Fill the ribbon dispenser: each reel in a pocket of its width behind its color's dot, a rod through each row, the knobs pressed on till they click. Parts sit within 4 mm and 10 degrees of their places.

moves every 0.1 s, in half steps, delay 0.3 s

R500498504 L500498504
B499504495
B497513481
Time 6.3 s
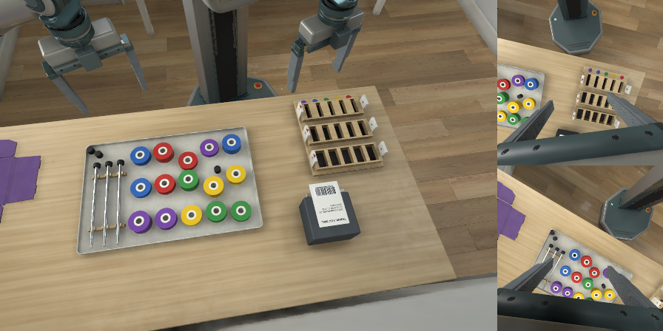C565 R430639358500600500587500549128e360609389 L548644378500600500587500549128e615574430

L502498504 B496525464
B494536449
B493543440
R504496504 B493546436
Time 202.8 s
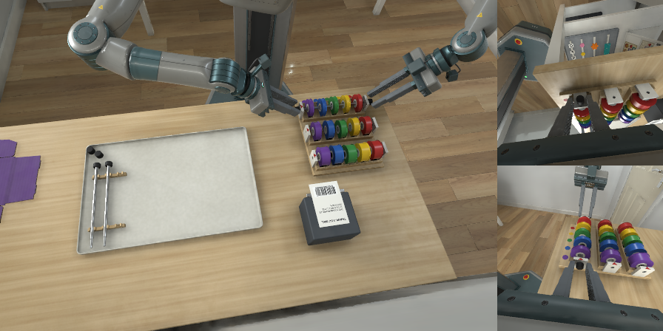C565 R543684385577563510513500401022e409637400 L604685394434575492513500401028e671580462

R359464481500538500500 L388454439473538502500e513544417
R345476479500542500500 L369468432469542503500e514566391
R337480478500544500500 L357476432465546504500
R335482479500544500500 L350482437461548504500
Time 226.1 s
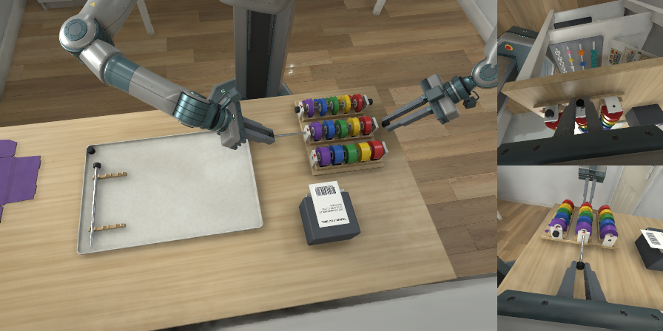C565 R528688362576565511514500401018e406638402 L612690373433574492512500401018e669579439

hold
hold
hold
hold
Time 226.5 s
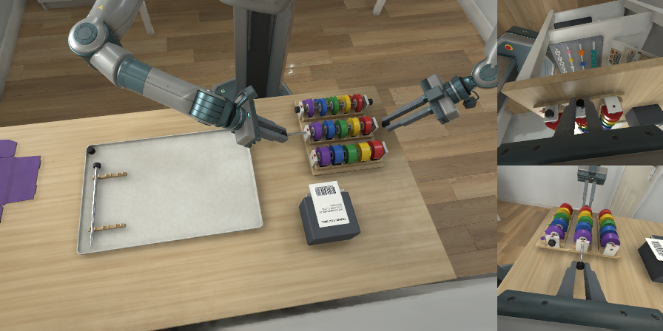C565 R534688363576564511514500401018e410638400 L612690373433574492512500401018e669579439

hold
R501500504
R505500505
R510500504
R512498504
R514498504
R515498505
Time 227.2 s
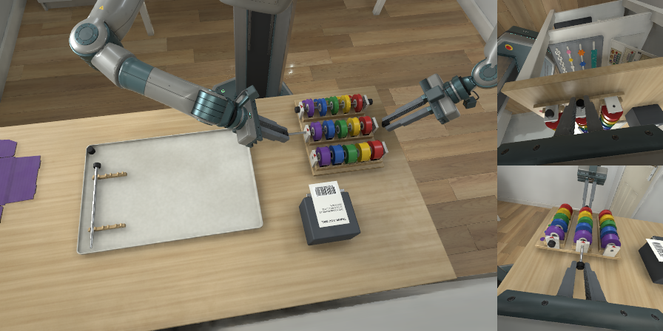C565 R535688363576564511514500401018e411638399 L612689373433574492512500401018e669579439

R515498505500500498500
R515498505
R515498505
R514496504
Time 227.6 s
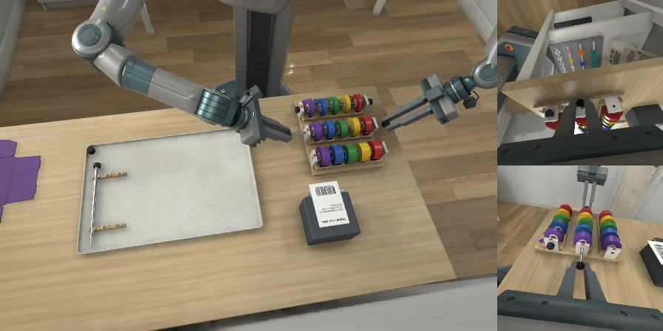C565 R538688363576564511514500401018e413639399 L612689373433574492512500401018e669579439

R514496504
R515496505
R515498505
R515498505
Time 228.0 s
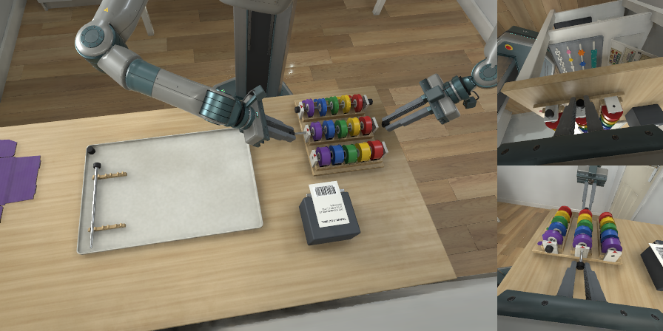C565 R540688364576564511514500401018e414639398 L612689373433574492512500401018e669579439

R515498505
R515498505
R514498504
R514496504
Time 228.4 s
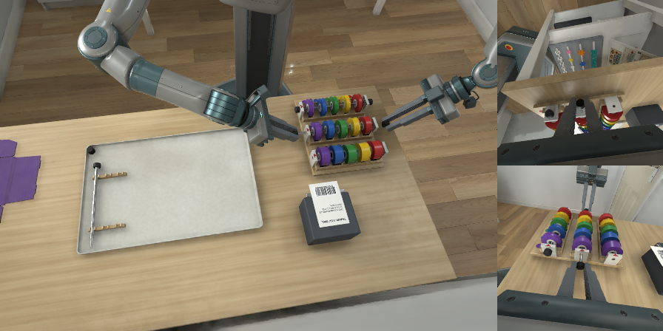C565 R543688364576564511514500401018e416639397 L612689373433574492512500401018e669579439

R514496504
R515496505
R515498505
R515498505
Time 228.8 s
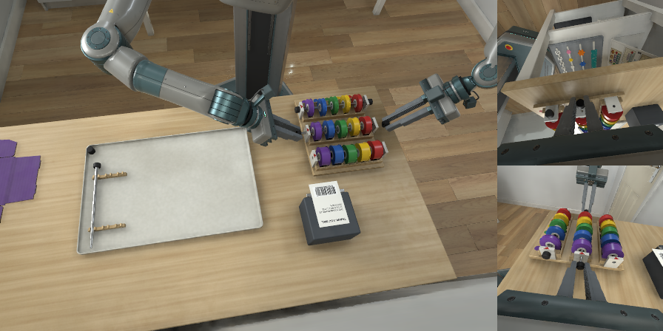C565 R545688364576564511514500401018e418639396 L612689373433574492512500401018e669579439

R515498505
R512498504
hold
R505496505500500500500
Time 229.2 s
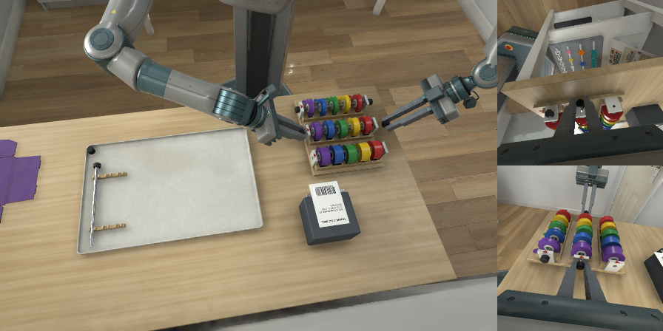C565 R548688365576564511514500401018e420639396 L612689373433574492512500401018e669579439

hold
hold
hold
R500498502
hold
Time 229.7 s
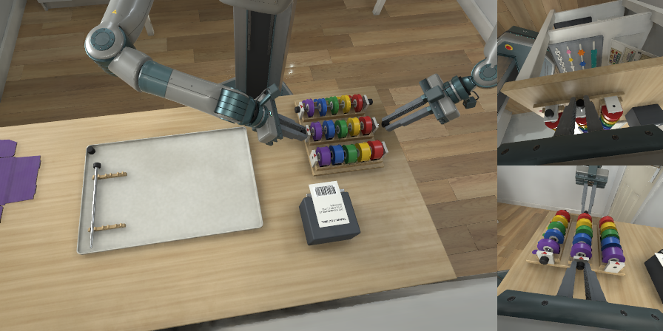C565 R548688365576564511514500401018e421638395 L612689373433574492512500401018e669579439

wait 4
R501496504
L493496503
L489494502
L486492502500498500500
L486494502
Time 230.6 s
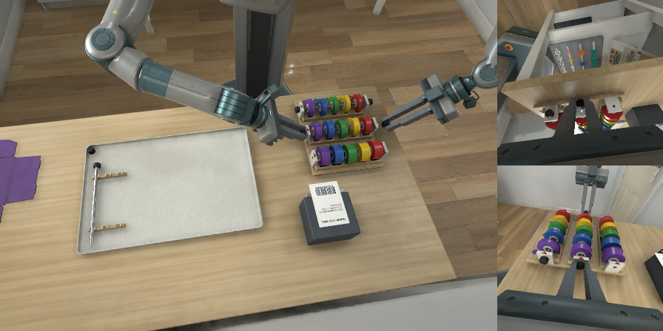C565 R548688365576564511514500401018e421638395 L612689373433574492512500401018e669579439

L484494499
L484496499
L484498499
L484498501
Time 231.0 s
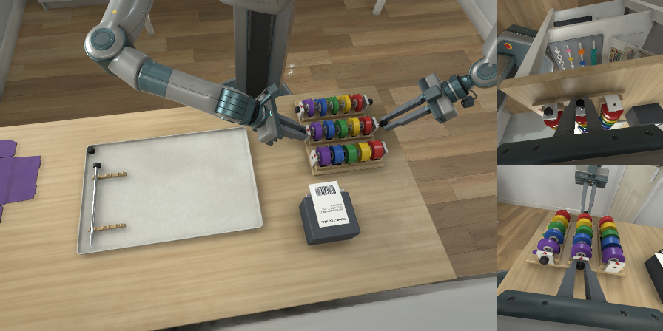C565 R548688365576564511514500401018e421638395 L610689373433574491513500401018e668579438

L484498501
L484496501
L486496500
L486498500
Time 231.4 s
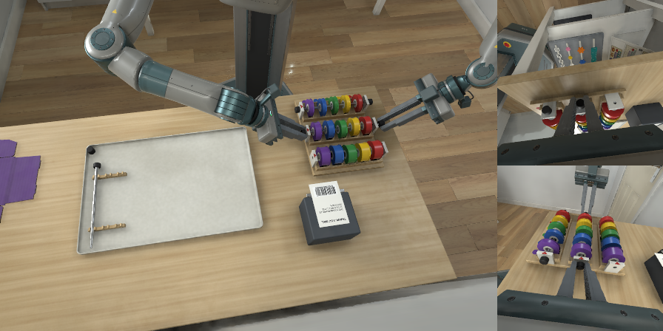C565 R548688365576564511514500401018e421638395 L607689373433574491513500401018e668579438

L488498502
hold
hold
hold
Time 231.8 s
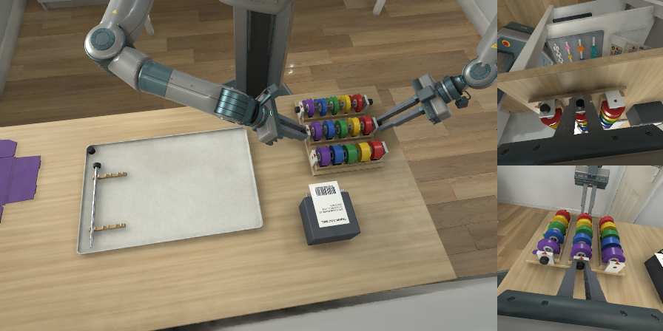C565 R548688365576564511514500401018e421638395 L605689372434574491513500401018e668579437

R502498502500500500515 L494498501500500500514
R502498502500500500514
hold
R500500502
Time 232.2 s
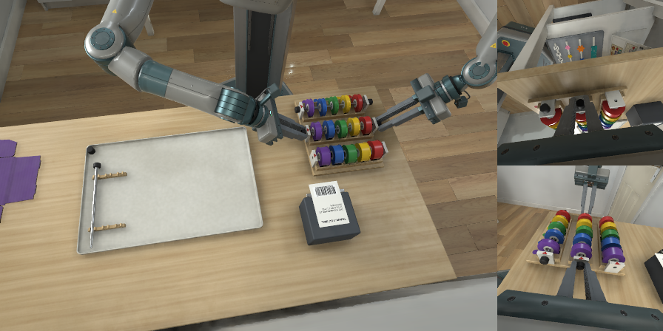C565 R548688365576564511514500401021e421638395 L605689373434574491513500401032e668579437

hold
hold
hold
R496492501 L499490504
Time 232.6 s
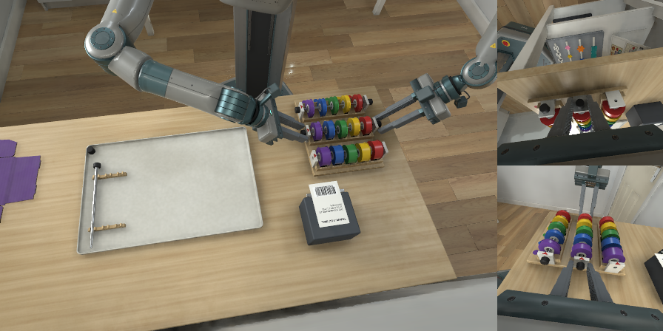C565 R548688365576564511514500401032e421638395 L605689372434575491514500401032e668579437

R492484501500500500490 L505480505498502500495
R482462501 L514458504
R472442499500502500500 L519436505498502500500
R454426497500506500500 L514420500492508499500
R434420493500512500500 L501416496486514500500
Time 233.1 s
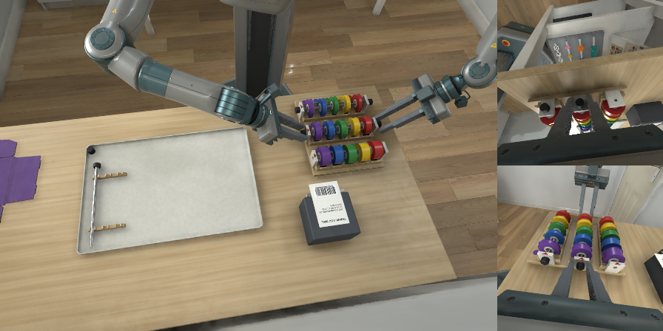C565 R548687365576564511514500401022e420638395 L605688373434574491513500401028e668578437

R407430489500520500500 L478430486474526498500
R379446484500528500500 L461450479466534497500
R357464483500536500500 L446466473458544495500
R343474481500540498500 L436478469452548494500
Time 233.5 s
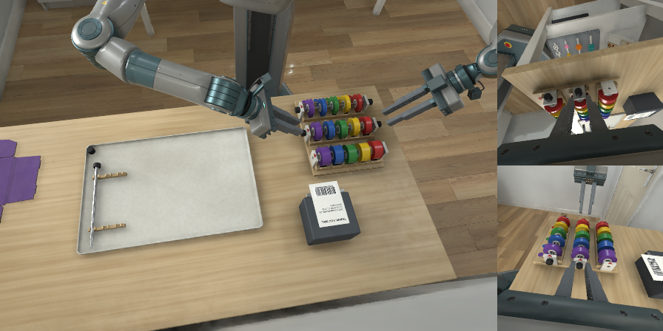C565 R540676364576564508510500400022e411629397 L607676372434574491509495400027e666570443

R335480479500542498500e366464590 L432482467450550494500
R331482479500544500500e373464597 L428486466448550494500
R329482478500544500500e382466602 L418486467448550494500
R329484480500544500500 L404488464448550496500e511564455
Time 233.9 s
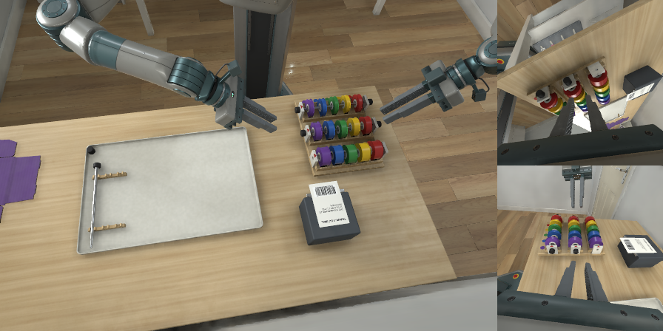C565 R518670360576564493490500400022e390624409 L599671368434574490485473405027e668574441

R327482480500544500500 L386488463448550496500e508578440
R327484480500544500500 L372490463448550494500e502596425
R329484480500544500500 L360492463450550494500e498626413
R331486481500544500500 L356492465450548494500e495670408
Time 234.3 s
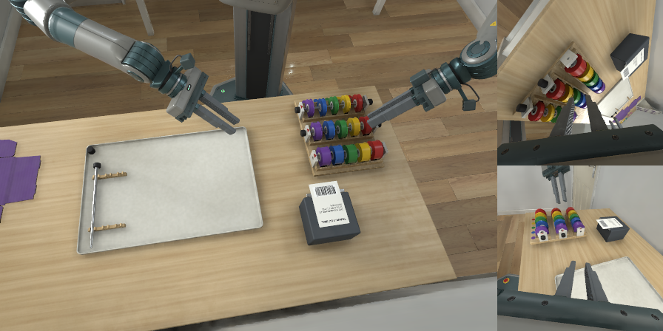C565 R491668356572564474467500406022e371618425 L586669362433573488459450424027e669583435

R337486480500542500500 L358492463452546496500e479708405
R343490483500542500500 L364490462452544496500
R341492482500542500500 L363492460452544496500
R335492483500542502500 L356492461450546496500
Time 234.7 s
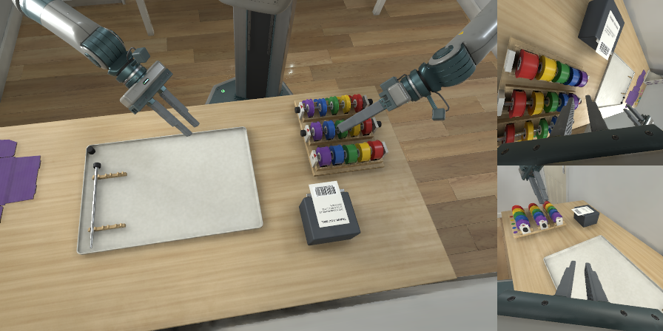C565 R468666353565564460447500415022e362616438 L567669357432573488441437450027e669598425

R327494482500544502500 L349492459450546494500
R323494481500544502500e473492579 L344492461448548494500
R321494481500546500500e476488575 L344490463448548494500
R322492483500546500500 L344492465448550494500
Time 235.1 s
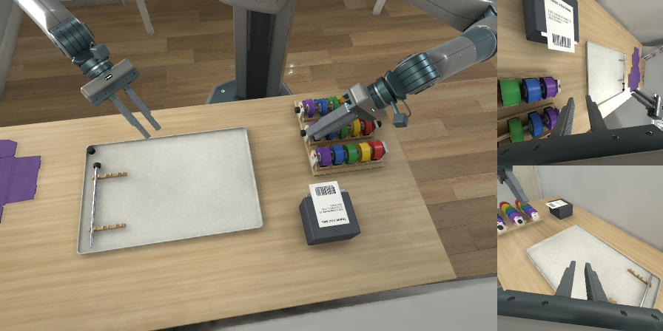C565 R439664349553564444427500431022e353615457 L543668349430570486430429488027e656639404

R322492483500546500500 L343492469450548494500
R324490484500546502500 L340492474452546494500
R330490485500544502500 L338494484456542495500e354530416
R340492488500542500500 L335498496460540496500e352522425
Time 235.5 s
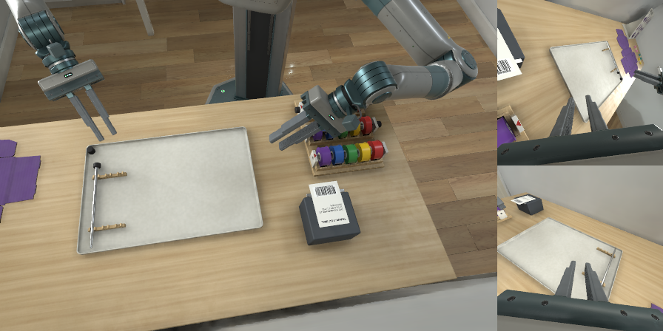C565 R411664345538564433413501451022e349613469 L518667343429569486430434527027e633654385

R360492489500536500500 L331498505464536496500
R386492492500530502500 L327500515466534497500
R418492495500522502500 L327500519466532497500
R450494498 L326502521468530499500
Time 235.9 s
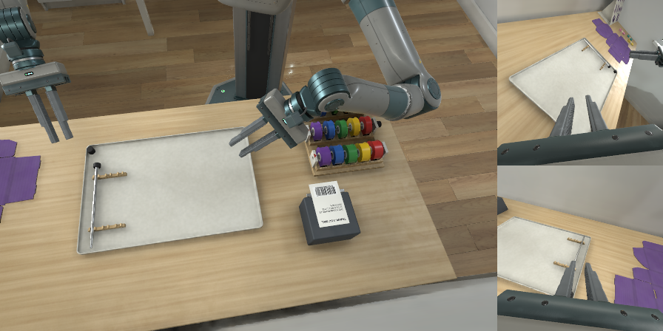C565 R384662342521564427404501473022e348613475 L492666340428569487438446557027e610658372

R474494500 L328502521468530499500
R490496500 L328502521470530499500
R498496500500502500500 L328502521468530497500
L328502521468530497500
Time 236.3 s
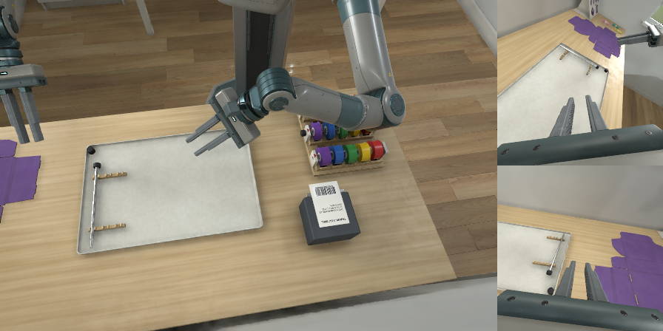C565 R371662341513565425401500484022e348613476 L464667342428568488449459576027e585659364

L328504521468530497500
L330506521470530497500
L334516526472528498500
L341526529474526500500
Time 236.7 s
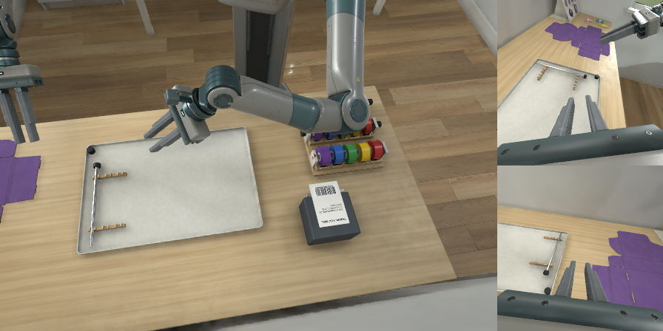C565 R370662341512565425401500485022e348613476 L436667345427568489463474589027e560656361

L351540535476522500500
L362552537478520500500
L383562534482516499500
L410568528486512500500
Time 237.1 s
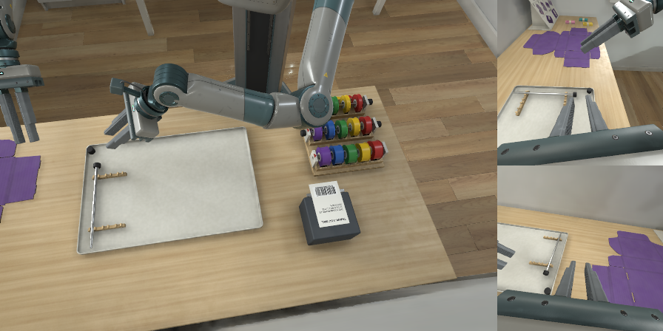C565 R370662341512565425401500485022e348613476 L410670348427567491478489597027e537652364

L442564519
L470554511
L491538505
hold
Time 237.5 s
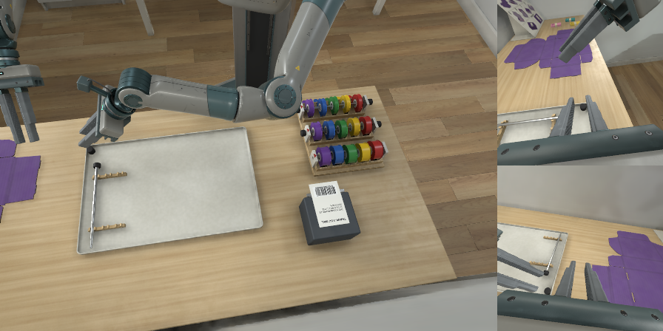C565 R370662341512565425401501485022e348613476 L391680353427567491487499599027e522652371

hold
L502502500
hold
hold
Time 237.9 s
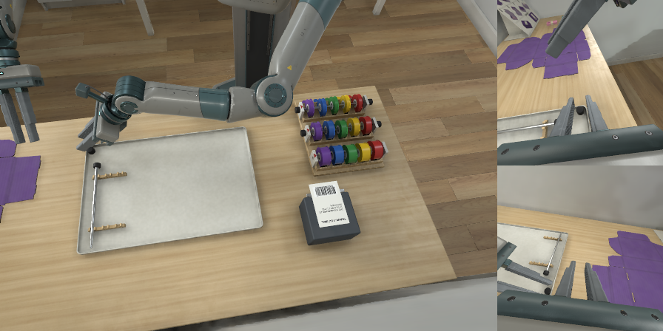C565 R370662341512565425401500485022e348613476 L388686354426567491487500599027e521654372

hold
hold
hold
R506496503 L506496501
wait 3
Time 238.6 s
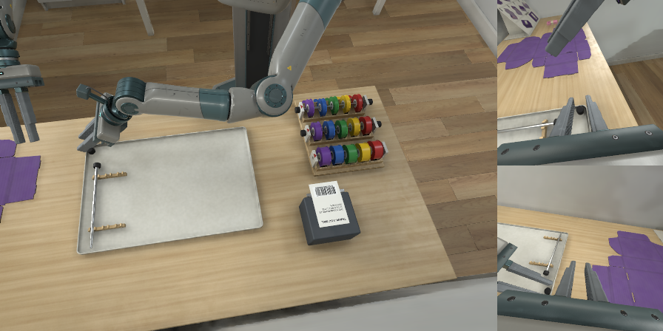C565 R370662341512565425401501485022e348613476 L388686354426567490487500599027e521655372

hold
L504498501500500500496
L505500497
L505504495
L505508495
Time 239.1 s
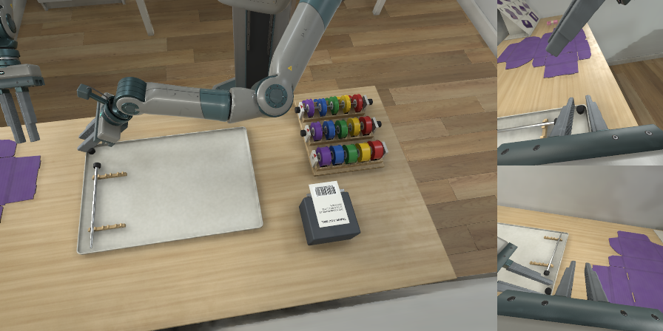C565 R370662341512565425401501485022e348613476 L389686354426567490487500599027e522655372

L502510498
L502512500
L502512500
L504514501
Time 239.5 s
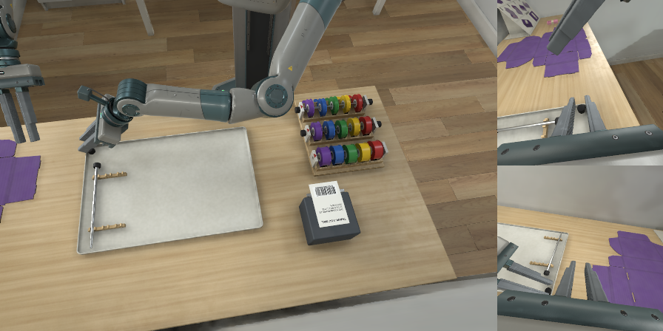C565 R370662341512565425401501485022e348613476 L389687353426567491487500599023e522655372

L504514501
L504514501
L502512500
L502512502
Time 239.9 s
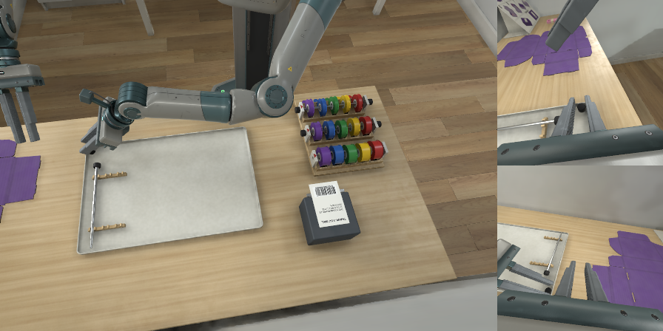C565 R370662341512565425401501485022e348613476 L389689353426567491487500599023e522656373

L502512502
L502510502
L502496502
hold
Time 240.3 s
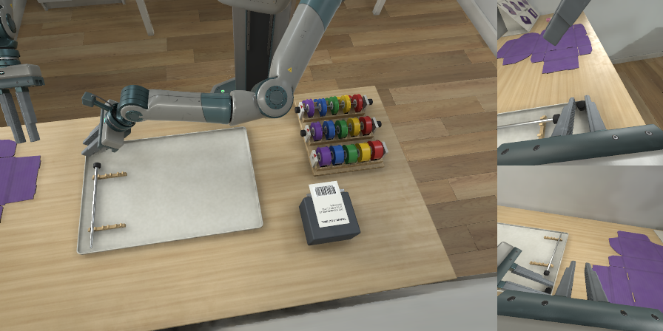C565 R370662341512565425401501485022e348613476 L389692353426567491487500599023e522657373

hold
hold
hold
hold
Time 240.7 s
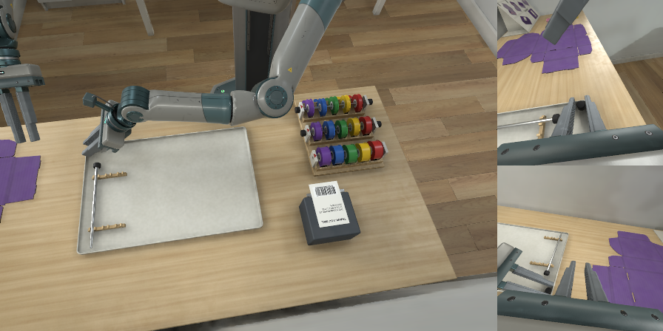C565 R370662341512565425401500485022e348613476 L389692353426567491487500599023e522657373

L502498502498500500476
hold
hold
hold
hold
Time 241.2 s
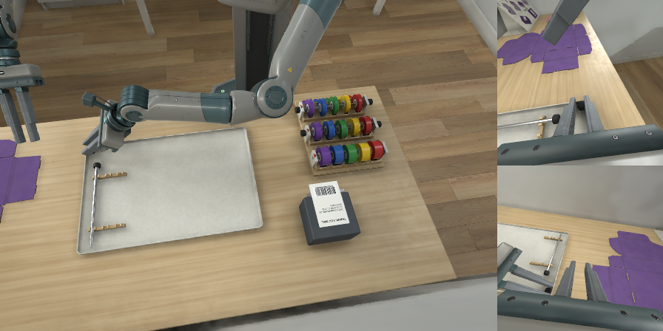C565 R370662341512565425401501485022e348613476 L389692353426567490487500599018e522657373

hold
L502488502
L504478503
L506456501502500502500
R504498501 L512436500504498503500
R512502502 L531420499508492501500
